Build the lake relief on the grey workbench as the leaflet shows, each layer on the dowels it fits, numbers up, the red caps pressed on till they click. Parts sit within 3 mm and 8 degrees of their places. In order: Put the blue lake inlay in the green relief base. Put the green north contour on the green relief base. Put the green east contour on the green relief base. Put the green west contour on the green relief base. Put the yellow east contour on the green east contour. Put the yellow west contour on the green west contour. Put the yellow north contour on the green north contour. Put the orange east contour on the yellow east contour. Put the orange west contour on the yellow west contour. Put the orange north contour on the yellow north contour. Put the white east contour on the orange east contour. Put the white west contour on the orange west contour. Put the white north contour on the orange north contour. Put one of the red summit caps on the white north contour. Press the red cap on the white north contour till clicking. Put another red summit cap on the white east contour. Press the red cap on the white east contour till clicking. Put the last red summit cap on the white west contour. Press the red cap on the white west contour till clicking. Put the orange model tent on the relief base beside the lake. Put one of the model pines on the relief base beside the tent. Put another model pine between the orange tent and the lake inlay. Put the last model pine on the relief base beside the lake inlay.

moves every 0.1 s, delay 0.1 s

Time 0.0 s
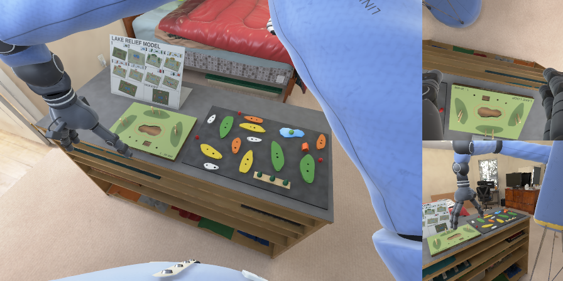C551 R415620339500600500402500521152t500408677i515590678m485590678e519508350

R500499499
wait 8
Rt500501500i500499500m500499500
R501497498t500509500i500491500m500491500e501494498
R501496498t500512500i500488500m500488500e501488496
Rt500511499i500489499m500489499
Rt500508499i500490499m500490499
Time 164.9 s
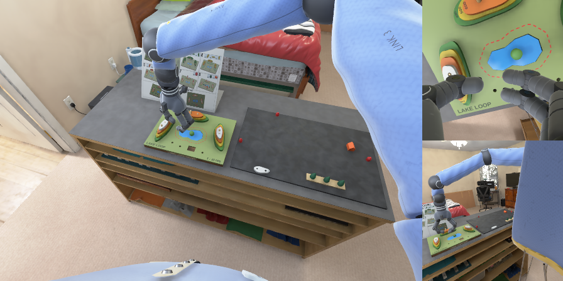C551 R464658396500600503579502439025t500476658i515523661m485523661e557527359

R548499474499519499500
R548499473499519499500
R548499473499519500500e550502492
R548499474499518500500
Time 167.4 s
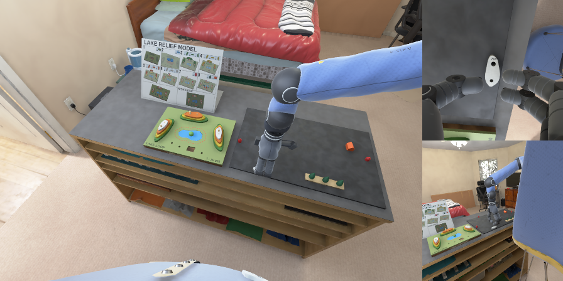C551 R549667351500600500475500403025t500476658i515523661m485523661e644538330

hold
hold
R499504500
R498511500
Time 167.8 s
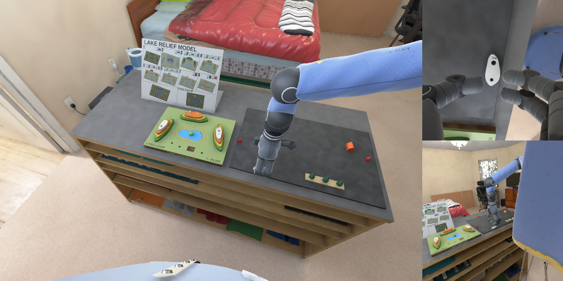C551 R548667351500600500475500403025t500476658i515523661m485523661e643538330

R497517500
R498519499
R498516499
R499510499501500500500
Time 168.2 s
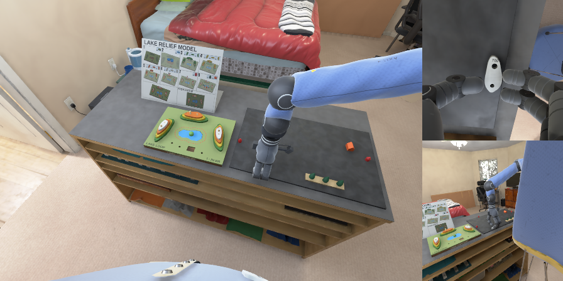C551 R548675351500600499475500403025t500476658i515523661m485523661e642543331

R499504499
hold
hold
hold
Rt500505500i500494499m500494499
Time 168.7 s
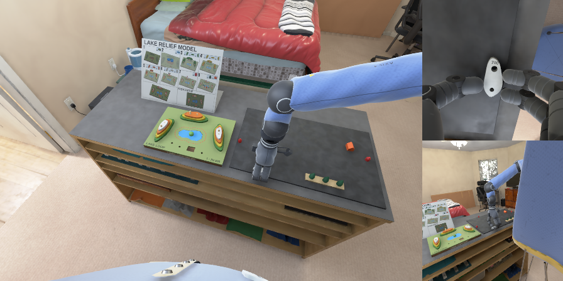C551 R548677351500600500475500403025t500476658i515523661m485523661e642545331

hold
hold
Rt500500499i500499499m500499499
Rt500502498i500498498m500498498
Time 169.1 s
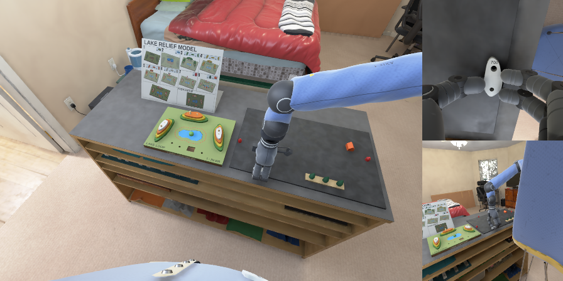C551 R548676351500600500475500403019t500478659i515520661m485520661e642545331

Rt500504498i500496498m500496498
Rt500504498
Rt500505498
Ri500495498m500495498
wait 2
R499492500
R498484500500501500500e501487498
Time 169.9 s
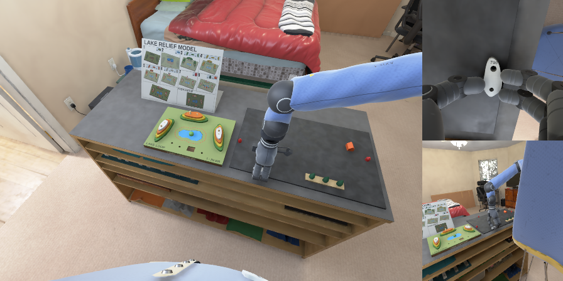C551 R548677351500600500475500403019t500478658i515520660m485520660e642545331

R497478501500508500500e503484497
R496477501500515500500
R494477504500519500500
R492478506500519500500
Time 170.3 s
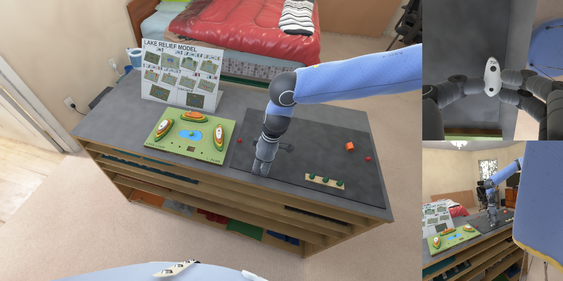C551 R548670351500600501467501405019t500478659i515520660m485520660e643539331

R490479509499519499500
R488481510499520500500
R486484513500520500500e489486506
R485486514500519500500e483475508
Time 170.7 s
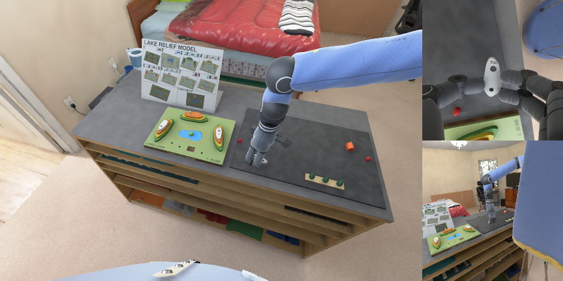C551 R544661355500600500439500421019t500478659i515520660m485520660e640536332

R483488515500519499500e479479511
R483490515500519500500e484491509
R483493515500519500500
R484494516500519500500
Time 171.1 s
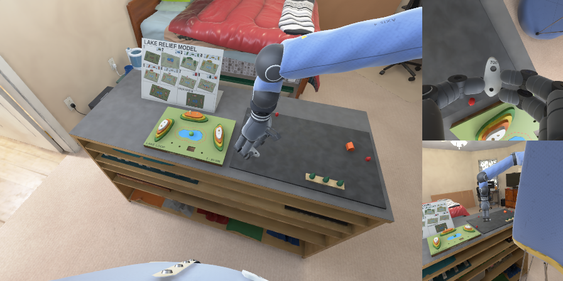C551 R538656362500600500419500441019t500478659i515520660m485520660e632527337

R483495516501520500500
R482496516501520500500
R481497516500519500500e482498510
R482498516500519500500e479486509
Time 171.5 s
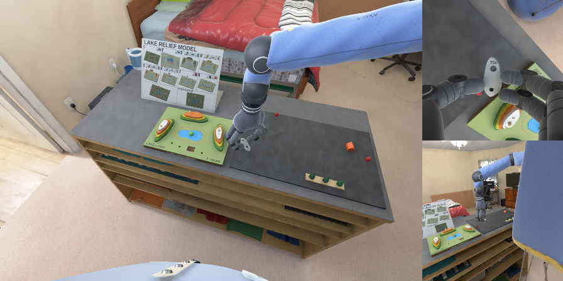C551 R531654369500600500406500467019t500478659i515520660m485520660e626529341

R482498517501519500500e478489509
R483498517501519500500e484499508
R483499516500519500500
R483499516500519500500
